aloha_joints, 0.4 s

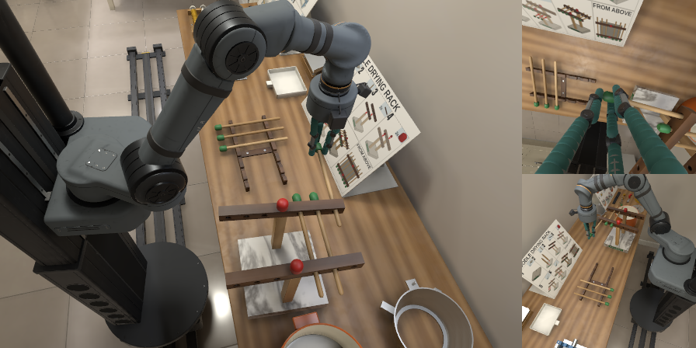R joints 25 -46 29 87 -21 76 117, 570 79 231, 0 1 -100, 89 -46 0, 23. Torso joints 801. Base. Camera 358 -462 900, 7 57 -82, 100 -8 3
[0.430, -0.801, 0.499, 1.512, -0.368, 1.332, 2.045, 0.18, 0.801, 0.000, 0.000, 0.000]

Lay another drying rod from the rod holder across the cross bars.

[0.542, -0.816, 0.499, 1.513, -0.370, 1.332, 1.949, 0.00, 0.801, 0.000, 0.000, 0.000]
